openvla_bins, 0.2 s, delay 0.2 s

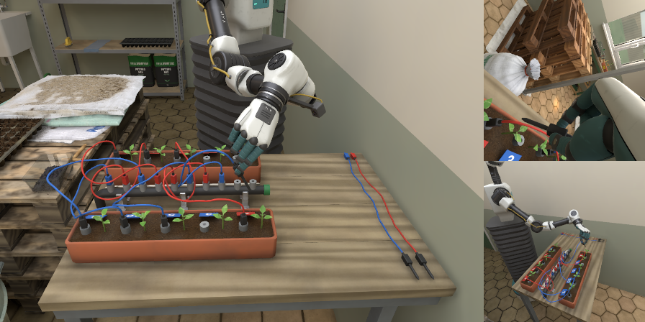R -4 12 671, -50 76 41, -11 42 -90, 1, tips 18 36 124, 16 57 126, 7 45 62, -10 43 56, -22 42 51. Base. Camera 586, 1 -85 -53

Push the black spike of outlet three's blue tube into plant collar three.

113 145 132 132 104 151 0 128 131 126 128 126 127 128 128 128 128 128 128 128 128 128 128 128 128
